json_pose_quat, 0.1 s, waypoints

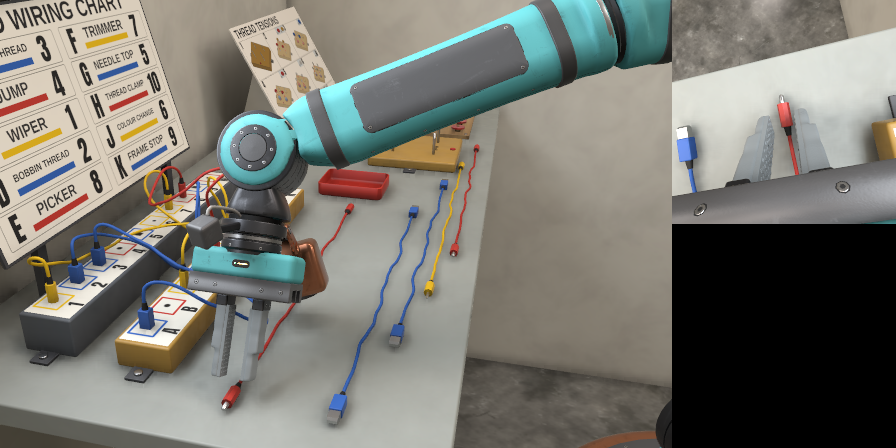R 631 331 35, -3 50 -87, 100 6 0, 21. Base. Camera 359 843 455, 28 -87 -41, -95 -31 0
{"arm": {"position": [0.631, 0.331, 0.035], "rotation": [0.187, -0.664, -0.702, -0.176], "gripper": 0.021}, "base": [0.000, 0.000, 0.000]}

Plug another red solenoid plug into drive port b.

{"arm": {"position": [0.631, 0.338, 0.014], "rotation": [0.187, -0.664, -0.702, -0.177]}}
